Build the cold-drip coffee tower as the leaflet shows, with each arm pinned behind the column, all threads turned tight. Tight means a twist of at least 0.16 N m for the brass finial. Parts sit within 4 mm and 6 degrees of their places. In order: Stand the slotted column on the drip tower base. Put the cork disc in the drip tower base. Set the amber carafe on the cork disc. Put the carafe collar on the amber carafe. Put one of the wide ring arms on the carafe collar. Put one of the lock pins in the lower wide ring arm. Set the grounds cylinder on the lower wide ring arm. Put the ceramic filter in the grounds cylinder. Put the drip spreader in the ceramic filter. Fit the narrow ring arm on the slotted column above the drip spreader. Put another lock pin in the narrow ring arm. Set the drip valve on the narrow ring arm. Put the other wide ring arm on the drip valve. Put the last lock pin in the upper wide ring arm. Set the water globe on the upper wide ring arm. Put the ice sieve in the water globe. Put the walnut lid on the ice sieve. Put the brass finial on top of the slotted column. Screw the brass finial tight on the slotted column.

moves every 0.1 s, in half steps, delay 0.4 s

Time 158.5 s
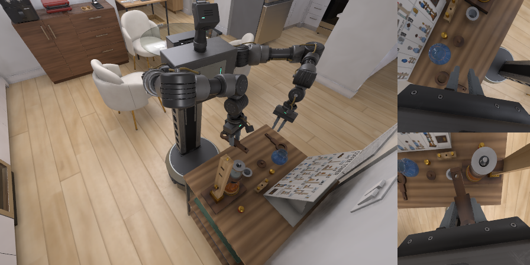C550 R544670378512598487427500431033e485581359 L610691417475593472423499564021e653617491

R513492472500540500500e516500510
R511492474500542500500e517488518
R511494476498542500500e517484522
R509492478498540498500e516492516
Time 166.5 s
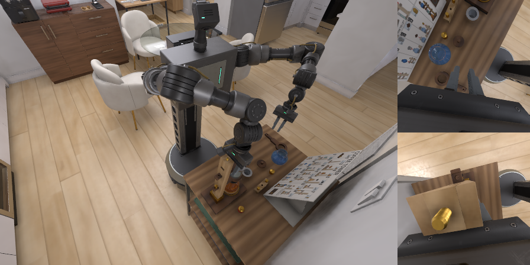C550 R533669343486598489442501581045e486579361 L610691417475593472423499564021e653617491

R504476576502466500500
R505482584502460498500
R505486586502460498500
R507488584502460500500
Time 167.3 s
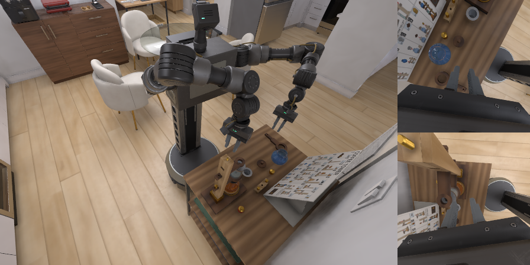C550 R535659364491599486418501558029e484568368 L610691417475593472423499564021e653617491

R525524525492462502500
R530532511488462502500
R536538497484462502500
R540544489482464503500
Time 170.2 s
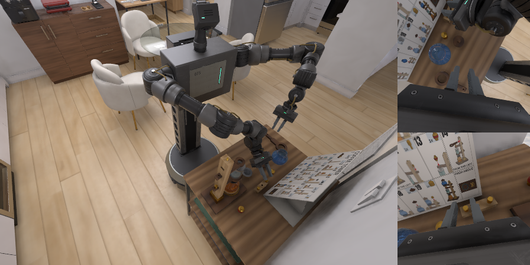C550 R597723359540558429413500451029e527643383 L610691417475593472423499564021e653617491

R502540498500500498500e490542502
R500530498e492530502
R498520500e492522498
R498512500500500500479e492518496
Re492514494
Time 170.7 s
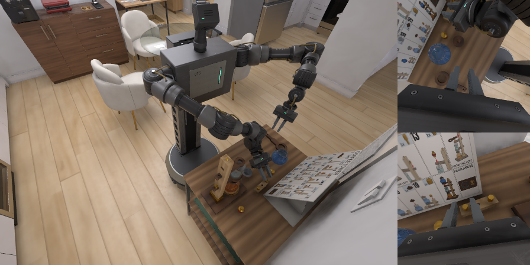C550 R597726359540558429413500451029e526647383 L610691417475593472423499564021e653617491

R500504500
hold
hold
hold
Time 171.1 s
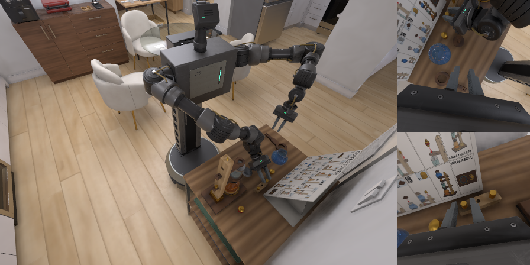C550 R597731359540557428413500451029e524652383 L610691417475593472423499564021e653617491

R500478502e492496486
R500452502500498500500e483488470
R498422502500494500500
R496404506500488500500
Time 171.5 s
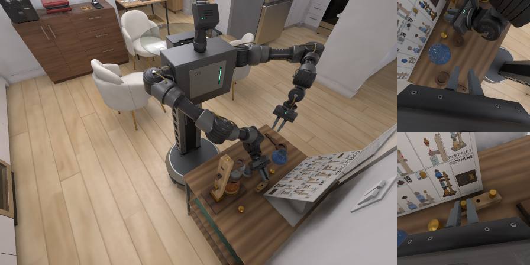C550 R597731359540557428413500451014e524653383 L610691417475593472423499564021e653617491

R496388508500484500500
R496382510500482500500
R496378512500480500500e483408464
R494378512500480500500e481400471
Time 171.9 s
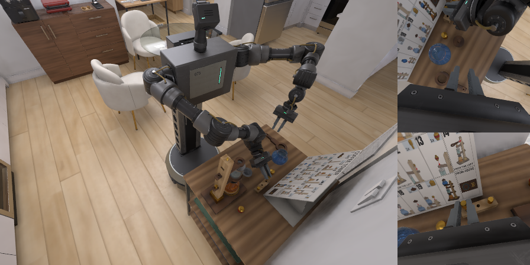C550 R597721360542557430414500449014e521650378 L610691417475593472423499564021e653617491

R494378512500478500500e483378476
R492380514500478500500e475376483
R488378510500478502500e462370485
R480382509502478502500e447382482
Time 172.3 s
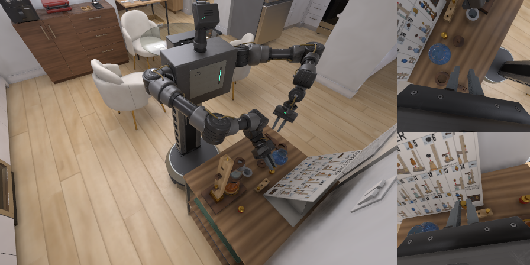C550 R596697362551557436422500438014e517635369 L610691417475593472423499564021e653617492

R470384503500476502500e427396472
R460388499500474500500e411418463
R446396494500472500500
R436402490502470500500e374462444
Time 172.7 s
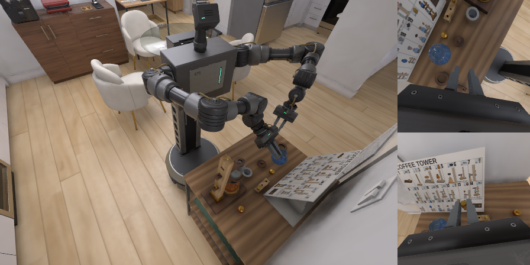C550 R594676364559557443431500428014e512611365 L610691417475593472423499564021e653617491

R421414484502468500500e360484442
R411426479500468500500
R403440473500470500500
R397450469500470500500
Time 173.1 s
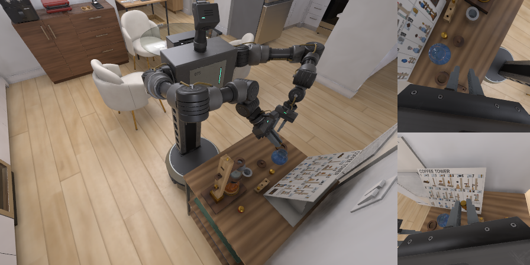C550 R585651364569558456447500415014e495593358 L610691417475593472423499564021e653617492

R393464467502472502500
R391472465502472502500
R391478463500474500500
R389480463500472500500e352540512
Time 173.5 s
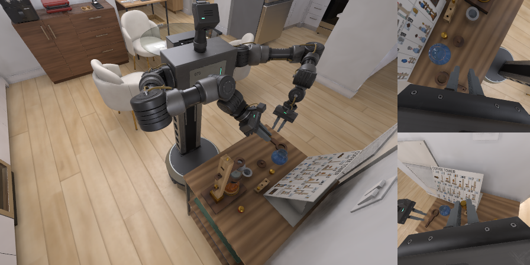C550 R567636360577558472466500406014e466591348 L610691417475593472423499564021e653617492

R387482463500472502500e365534524
R387480463502474502500e379530532
R389480465502474500500e391532535
R389482463502472500500e407528537
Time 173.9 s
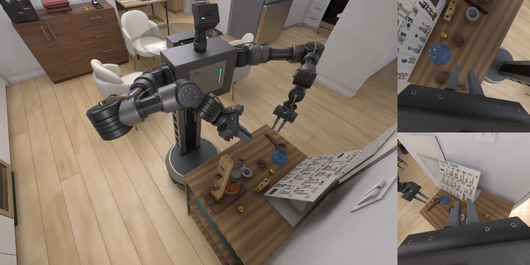C550 R545630353580558487484500401014e435598344 L610691417475593472423499564021e653617492

R391492461500470502500e425522534
R401504459500466502500
R431532458500462502500
R467560461502460502500
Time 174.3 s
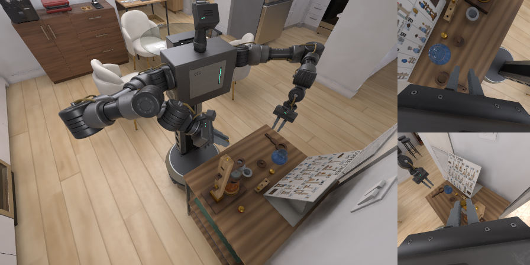C550 R526627346581558500500500400014e410604350 L610691417475593472423499564021e653617492

R509586466500460502500
R535598471500464502500
R547600477500468502500
R545590483500472500500
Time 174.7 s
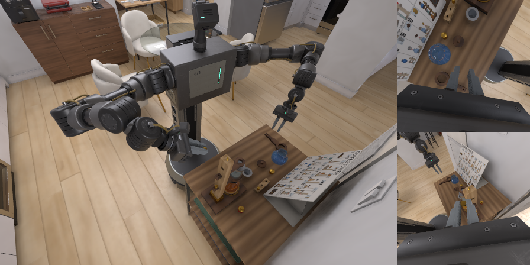C550 R505629338578559522527500404014e399609355 L610691417476593472423499564021e653617491

R542570493498478500500
R538550503498486500500
R536528513498492500500
R531518517
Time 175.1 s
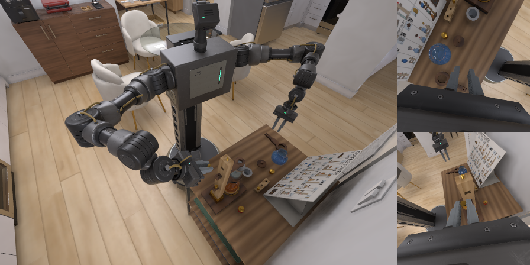C550 R512648332569559541550501414014e411612348 L610691417475593472423499564021e653617491

R518506513500500500500
R506502506
hold
hold
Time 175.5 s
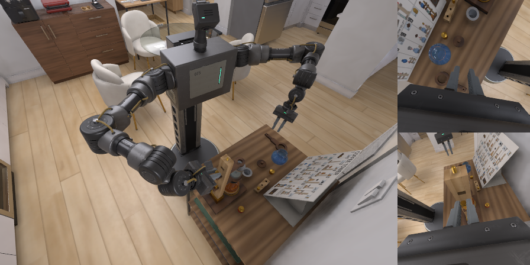C550 R520657333565559547559500419014e422614343 L610691417475593472423499564021e653617491

hold
hold
hold
hold
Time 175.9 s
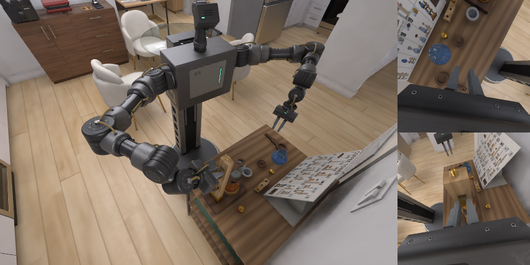C550 R521658334565559547558500419014e423615343 L610691417475593472423499564021e653617491

hold
R500502500
R504506502
R504508504500498502500
R504510504
R502510502
R500512502
R500512500
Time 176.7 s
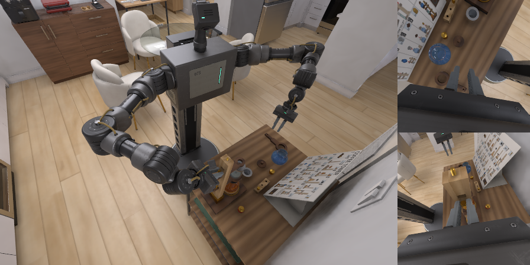C550 R522659334565559547558500419014e424615343 L610691417475593472423499564021e653617491

R498512500
R500512500
R500512500
R500512500
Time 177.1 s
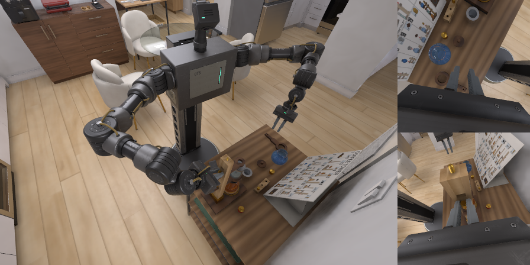C550 R522661335564560548559501419014e424616343 L610691417475593472423499564021e653617491

R498512500
R498508500
R498504500
hold
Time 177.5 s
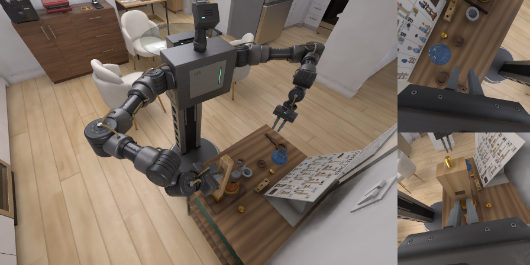C550 R522663335564560548559501419014e424617342 L610691417475593472423499564021e653617491

hold
R500498500502500500510
hold
R500498500500500500500
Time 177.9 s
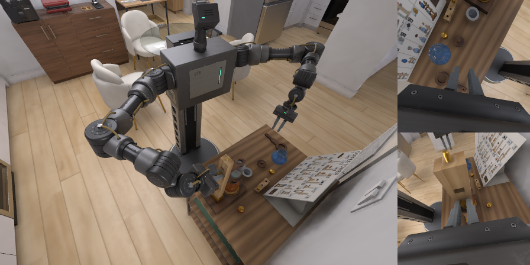C550 R522665335564560548559501419014e424618342 L610691417475593472423499564021e653617491

hold
hold
hold
hold
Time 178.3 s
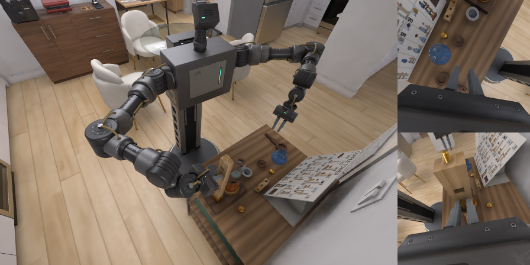C550 R522665335564559548559501419014e425618342 L610691417475593472423499564021e653617491

hold
R484486490 L489506480500500500532
R465476481 L477514459
R437480480 L462522433498500502500
R420502490502500498500 L455528417
R433534520502498498500 L449532405496500502500e473516401
